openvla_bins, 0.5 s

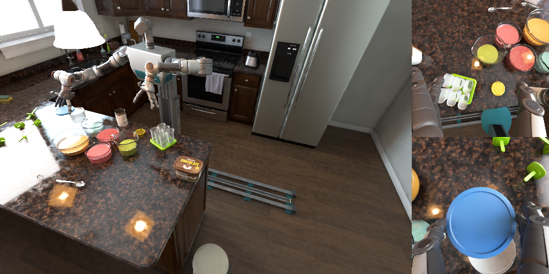R -1072 -212 1556, -28 92 28, -82 -38 42, 123, tips 0 -71 145, 23 82 144, 0 69 146, -23 79 145. L -408 -217 1345, -29 94 17, -87 -34 36, 126, tips 0 76 145, 23 -101 130, 0 -74 147, -23 -101 130. Base. Camera 1005, 4 -78 -63

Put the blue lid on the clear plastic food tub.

142 111 161 128 128 128 218 128 128 128 128 128 128 128 128 128 128 128 128 128 128 128 128 128 128 255 128 128 128 128 128 128 128 128 128 128 128 128 128 128 128
